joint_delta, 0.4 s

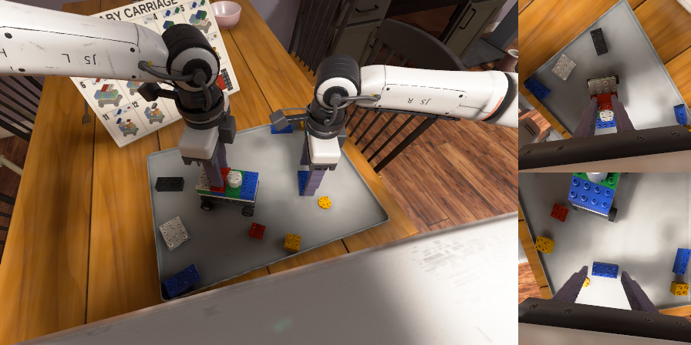R joints 70 49 -83 113 -105 88 -12, 404 -203 810, 0 0 -100, 97 -25 0, 76. L joints 104 9 -113 93 -76 69 146, 424 -1 865, 0 0 -100, 92 -39 0, 30. Torso joints 335. Base. Head -14 57. Camera 137 -17 1291, 53 -13 -84, -24 -97 0

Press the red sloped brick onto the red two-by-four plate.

R501500500500501501500500 L500501499503498498501470 B500500500
